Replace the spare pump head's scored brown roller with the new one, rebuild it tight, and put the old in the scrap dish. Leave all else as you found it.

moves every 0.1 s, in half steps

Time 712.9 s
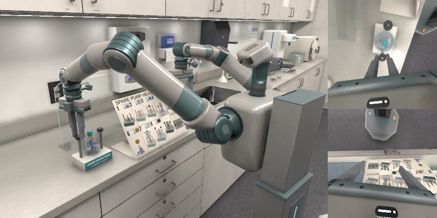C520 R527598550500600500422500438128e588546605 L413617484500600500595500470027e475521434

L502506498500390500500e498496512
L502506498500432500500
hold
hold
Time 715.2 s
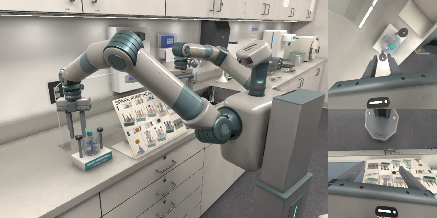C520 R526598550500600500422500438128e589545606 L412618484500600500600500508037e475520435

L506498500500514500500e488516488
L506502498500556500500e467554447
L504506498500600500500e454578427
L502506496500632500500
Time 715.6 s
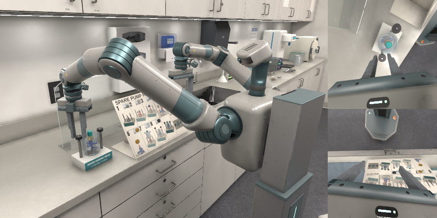C520 R527598550500600500422500438128e589545606 L413618484501600500599499486037e472525429

L500502496500646500500
L502498500500650500500
L504496502500652500500
L504496500500652500500
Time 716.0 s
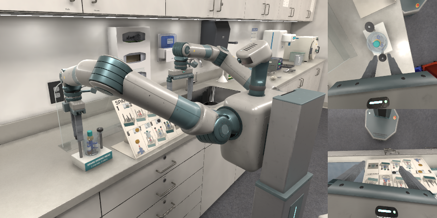C520 R526598550500600500422500438128e589545606 L412618484500600500559500419037e467536420

L504498498500652500500
L502498498500654500500
L502498498500654500500
L502498500500654500500
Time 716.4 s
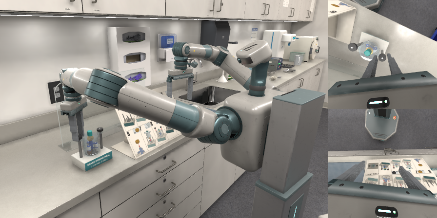C520 R526598550500600500422500438128e589545606 L412618484500600500470500405037e464544416

L504498500500654500500
L504498500500654500500
L504498500500654500500
L504498500500652500500
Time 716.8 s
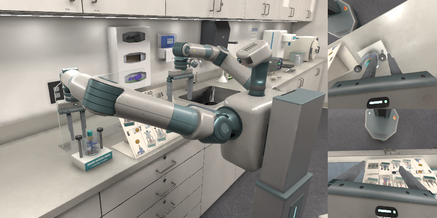C520 R526598550500600500422500438128e589545606 L412618484500600500414500449037e462549414

L504498500500652500500
L504496500500648500500e494512502
L504498498500646500500
L502496498500646502500
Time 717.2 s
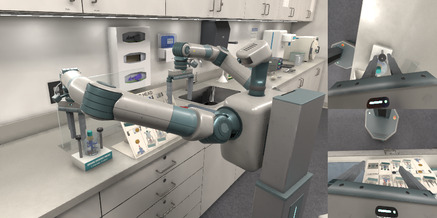C520 R526598550500600500422500438128e589545606 L412618484500600500407500537037e461552414

L504496500500648500500
L502498500500650500500
L504498500500652500500
L504498500502654500500
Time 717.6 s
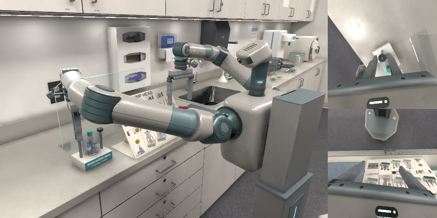C520 R526598550500600500422500438128e589545606 L412618484500600500453500588037e460555413

L504498500502654500500
L504496500502654500500
L504498498500646500500
L502498498500608500500
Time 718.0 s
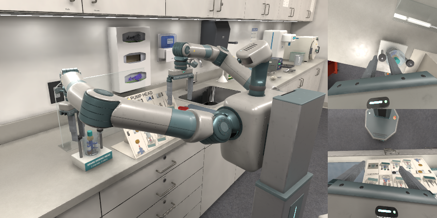C520 R526598550500600500422500438128e589545606 L413618484500600500534500594037e459558413

L502498500
hold
L504496500500508500484
hold
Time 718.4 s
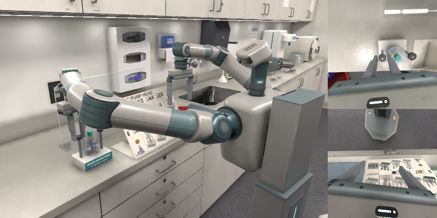C520 R526598550500600500422500438128e589545606 L412619484501600500558500582035e458558413

hold
hold
L504496500500492500500
L504496500500454500492
L504496500500408500500
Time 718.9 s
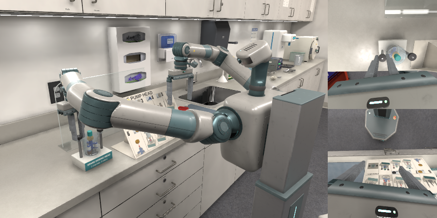C520 R526598550500600500422500438128e589545606 L412619484501600500554500584027e459558413

L504496500500372502500
L504496500500354502500
L504496500500350500500
L504496500500348500500e502484508
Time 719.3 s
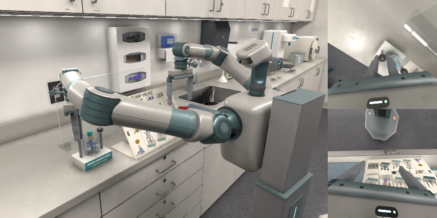C520 R526598550500600500422500438128e589545606 L412618484500600501484499599027e460556413

L504496500500346500500
L504496500500346500500
L504496500500346500500
L504496500500346500500
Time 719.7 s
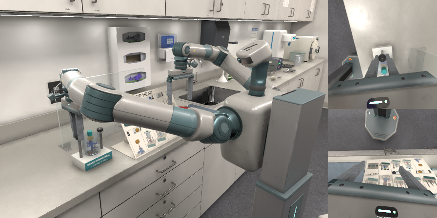C520 R526598550500600500422500438128e589545606 L412618484500600500417499555027e461553413

L502496500500346500500
L502496500500346500500
L502496500500346500500
L502496500500346500500
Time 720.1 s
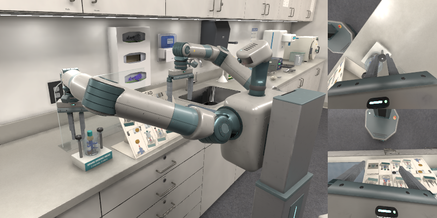C520 R526598550500600500422500438128e589545606 L413618484499600500403500475027e462549414

L502496500500346500500
L502496500500346500500
L502496500500346500500
L502496500500346500500
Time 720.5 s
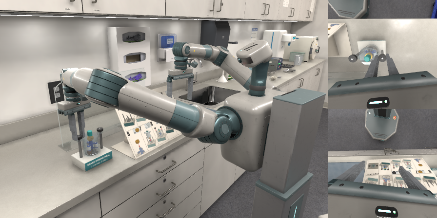C520 R526598550500600500422500438128e589545606 L413618484500600500453500412027e464543417

L502496500500346500500
L502496500500346500500
L502496500500346500500
L502496500500346502500e521448539
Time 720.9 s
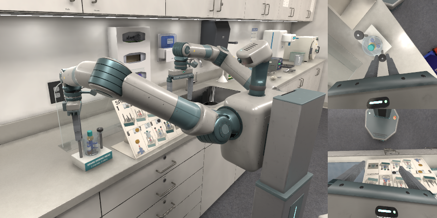C520 R526598550500600500422500438128e589545606 L413618484501600500534500406027e467536420

L502496500500346502500
L502496500500346502500
L502496500500346500500e525446555
L502496500500354500500
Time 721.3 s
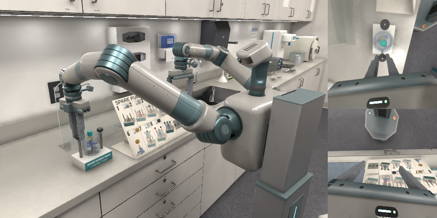C520 R526598550500600500422500438128e589545606 L413618484500600500588500452027e471528426

L502496500500392500500
hold
L502496498498474500500
hold
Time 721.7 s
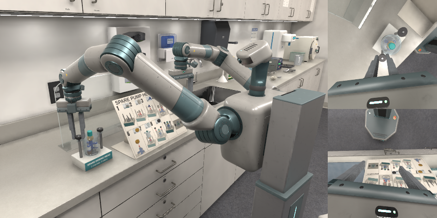C520 R526598550500600500422500438128e589545606 L413618484501600501600499506027e474523431

hold
hold
L502496500500500500510
hold
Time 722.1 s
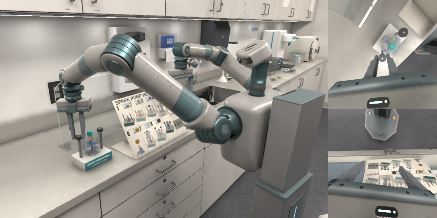C520 R526598550500600500422500438128e589545606 L412618484500600500600500509037e474523431

hold
hold
L504496500500508500500
L504496500500546500500e477536469
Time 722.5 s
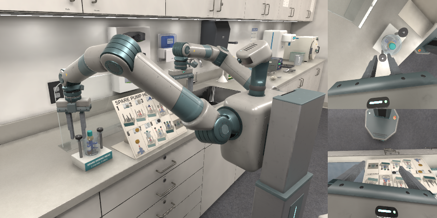C520 R526598550500600500422500438128e589545606 L412618484501600500600499508037e474523431

L504498498500592500500
L502498498500628500500
L502498496500646500500
L502498498500650500500
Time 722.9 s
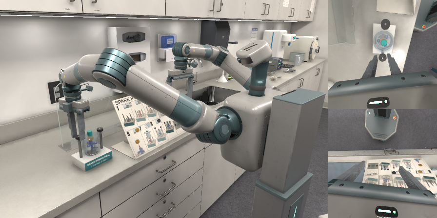C520 R526598550500600500422500438128e589545606 L412618484501600500583499444037e469531424

L504498500500652500500
L504498500500652500500
L504498500500654500500
L504498498500654500500
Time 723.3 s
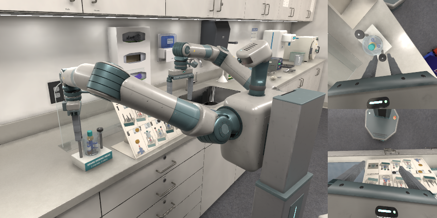C520 R526598550500600500422500438128e589545606 L412618484500600500525500403037e465540418

L504496498500654500500
L502496500500654500500
L504498500500652500500
L504498500500652500500
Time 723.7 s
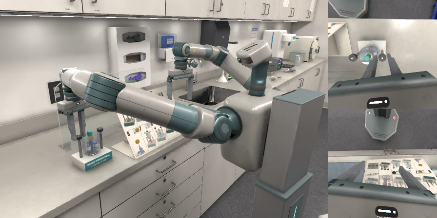C520 R526598550500600500422500438128e589545606 L412618484500600500437500422037e463546415

L504498500500654500500
L504498500500654500500
L502498498500654500500
L502496500500650500500e496512500
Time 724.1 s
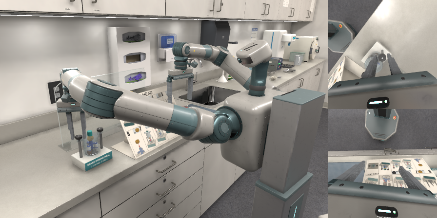C520 R526598550500600500422500438128e589545606 L412618484500600500401500484037e461551414

L502498498500646500500
L504496500500644500500
L504496500500648500500
L504498500502650500500
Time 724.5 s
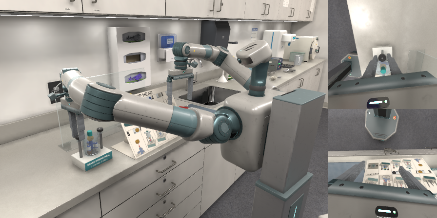C520 R526598550500600500422500438128e589545606 L412618484500600500419500559037e460553414

L504498500502652500500
L504498498500652500500
L504498500500654500500
L504496500500654500500
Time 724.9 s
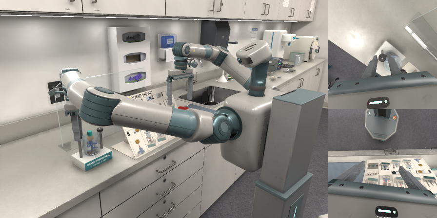C520 R526598550500600500422500438128e589545606 L412618484500600500499500600037e459556413

L504498500500652500500
L502498500502616500500
L502498500502570500500
hold
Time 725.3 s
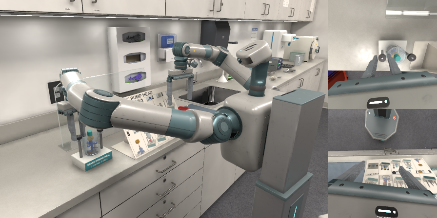C520 R526598550500600500422500438128e589545606 L412618484500600500556499583037e459558413

L504496500500510500485
hold
hold
hold
L504496500500498500500
